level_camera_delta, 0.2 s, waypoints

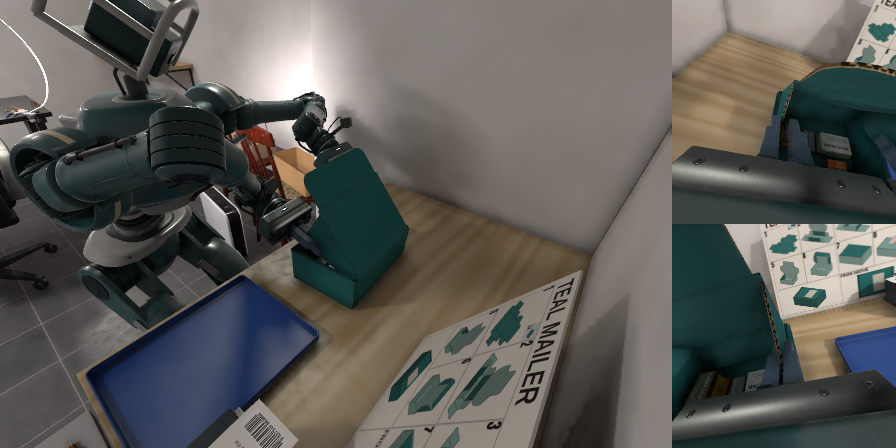R -29 403 504, 75 31 -58, -62 2 -79, 2. L 69 361 692, 67 53 -52, -61 -2 -80, 12. Base. Camera 512, 1 56 83, 100 -1 0

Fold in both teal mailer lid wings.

R500500499499501501498 L519485531515516498540 B500500500
